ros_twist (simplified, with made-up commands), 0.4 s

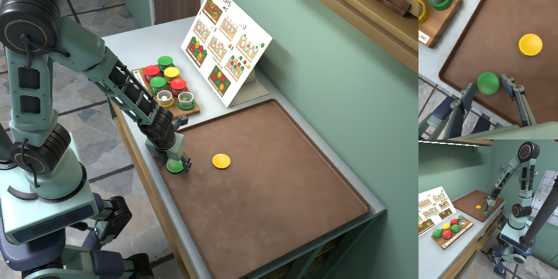R 360 -34 29, 21 20 -96, 69 -72 0, 70. Base. Camera 135 -652 918, 31 57 -76, 89 -45 4

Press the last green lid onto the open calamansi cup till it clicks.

twist: {linear: {x: 0.008, y: 0.007, z: -0.001}, angular: {x: 0.00, y: 0.00, z: 0.00}}
gripper: {position: 0.070}
cmd_vel: {linear: {x: 0.000, y: 0.000}, angular: {z: 0.000}}
